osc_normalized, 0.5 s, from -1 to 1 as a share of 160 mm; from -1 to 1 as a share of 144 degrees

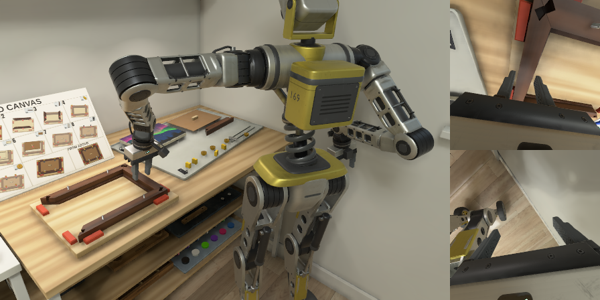R 112 -307 -15, -1 -20 -98, 11 -97 20, 110. L 194 488 59, 16 10 -98, -49 87 1, 40. Base. Camera -756 550 637, 83 -32 -46, -34 -94 4

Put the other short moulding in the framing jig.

[0.000, 0.000, 0.000, 0.000, 0.000, 0.000, -1.00, -0.002, 0.000, 0.192, 0.000, 0.000, 0.000, 0.28, 0.000, 0.000, 0.000]
